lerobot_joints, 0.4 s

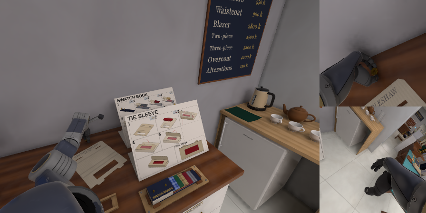R joints 13 104 77 122 -78 -114 -120, 251 -450 181, 0 0 -100, 99 -17 0, 63, tips 15 8 124, 24 85 125, 6 86 125, -10 40 66, -21 39 60. L joints 75 75 -60 25 39 -55 31, 364 836 16, 0 0 -100, -19 -98 0, 22, tips 15 -27 124, 24 -64 125, 7 -63 125, -10 -40 66, -21 -39 59. Torso joints 698. Base. Head 38 26. Camera 105 58 581, 71 55 -44, 62 -79 0
{"right_j1.pos": 13.2, "right_j2.pos": 104.4, "right_j3.pos": 76.9, "right_j4.pos": 122.1, "right_j5.pos": -77.6, "right_j6.pos": -114.0, "right_j7.pos": -120.0, "right_grip.pos": 65, "right_thumb_x.pos": 14.8, "right_thumb_y.pos": 8.0, "right_thumb_z.pos": 124.5, "right_index_x.pos": 23.8, "right_index_y.pos": 85.4, "right_index_z.pos": 125.2, "right_middle_x.pos": 6.1, "right_middle_y.pos": 85.7, "right_middle_z.pos": 125.3, "right_ring_x.pos": -9.7, "right_ring_y.pos": 40.2, "right_ring_z.pos": 65.9, "right_little_x.pos": -20.9, "right_little_y.pos": 38.9, "right_little_z.pos": 59.7, "left_j1.pos": 75.4, "left_j2.pos": 75.1, "left_j3.pos": -59.5, "left_j4.pos": 24.7, "left_j5.pos": 38.6, "left_j6.pos": -55.2, "left_j7.pos": 30.9, "left_grip.pos": 22, "left_thumb_x.pos": 14.7, "left_thumb_y.pos": -26.9, "left_thumb_z.pos": 124.2, "left_index_x.pos": 23.9, "left_index_y.pos": -63.7, "left_index_z.pos": 125.4, "left_middle_x.pos": 6.5, "left_middle_y.pos": -63.2, "left_middle_z.pos": 125.4, "left_ring_x.pos": -9.9, "left_ring_y.pos": -40.1, "left_ring_z.pos": 66.1, "left_little_x.pos": -21.0, "left_little_y.pos": -39.0, "left_little_z.pos": 59.2, "t1.pos": 698.3, "forward.pos": 0.0, "left.pos": 0.0, "turn_left.pos": 0.0, "pan.pos": 38.1, "tilt.pos": 26.1}

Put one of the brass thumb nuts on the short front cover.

{"right_j1.pos": 13.2, "right_j2.pos": 104.4, "right_j3.pos": 76.9, "right_j4.pos": 122.1, "right_j5.pos": -77.6, "right_j6.pos": -114.0, "right_j7.pos": -120.0, "right_grip.pos": 65, "right_thumb_x.pos": 14.8, "right_thumb_y.pos": 7.5, "right_thumb_z.pos": 124.5, "right_index_x.pos": 23.8, "right_index_y.pos": 85.9, "right_index_z.pos": 125.2, "right_middle_x.pos": 6.6, "right_middle_y.pos": 85.7, "right_middle_z.pos": 125.3, "right_ring_x.pos": -9.7, "right_ring_y.pos": 40.1, "right_ring_z.pos": 65.9, "right_little_x.pos": -20.6, "right_little_y.pos": 38.9, "right_little_z.pos": 59.8, "left_j1.pos": 75.4, "left_j2.pos": 75.2, "left_j3.pos": -59.5, "left_j4.pos": 24.7, "left_j5.pos": 38.6, "left_j6.pos": -55.2, "left_j7.pos": 30.9, "left_grip.pos": 5, "left_thumb_x.pos": 16.1, "left_thumb_y.pos": -33.4, "left_thumb_z.pos": 123.0, "left_index_x.pos": 22.9, "left_index_y.pos": -59.8, "left_index_z.pos": 124.1, "left_middle_x.pos": 6.6, "left_middle_y.pos": -62.5, "left_middle_z.pos": 124.3, "left_ring_x.pos": -9.8, "left_ring_y.pos": -40.1, "left_ring_z.pos": 62.0, "left_little_x.pos": -20.1, "left_little_y.pos": -39.1, "left_little_z.pos": 55.8, "t1.pos": 698.3, "forward.pos": 0.1, "left.pos": -0.1, "turn_left.pos": 0.0, "pan.pos": 38.0, "tilt.pos": 26.1}
